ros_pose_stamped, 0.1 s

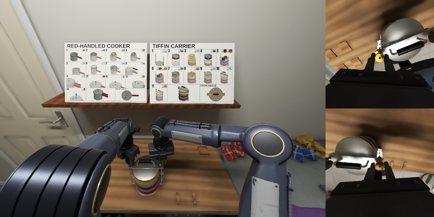R 424 7 198, 0 0 -100, 18 -98 0, 26. L 426 164 198, 0 1 -100, -50 -87 -1, 25. Base. Head 0 31. Camera 63 0 723, 86 0 -51, 0 -100 0
right_pose: {position: {x: 0.4237, y: 0.0070, z: 0.1978}, orientation: {x: 0.996, y: 0.089, z: 0.002, w: 0.001}}
right_gripper: {position: 0.0258}
left_pose: {position: {x: 0.4256, y: 0.1644, z: 0.1982}, orientation: {x: -0.966, y: 0.258, z: -0.001, w: 0.003}}
left_gripper: {position: 0.0254}
base: {forward: 0.0000, left: 0.0000, turn_left: 0.000}
head: {pan: 0.001, tilt: 0.537}

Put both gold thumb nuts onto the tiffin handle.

right_pose: {position: {x: 0.4238, y: 0.0070, z: 0.1912}, orientation: {x: 0.996, y: 0.089, z: 0.001, w: 0.001}}
right_gripper: {position: 0.0001}
left_pose: {position: {x: 0.4257, y: 0.1645, z: 0.1925}, orientation: {x: -0.966, y: 0.257, z: -0.001, w: 0.003}}
left_gripper: {position: 0.0004}
head: {pan: -0.002, tilt: 0.540}
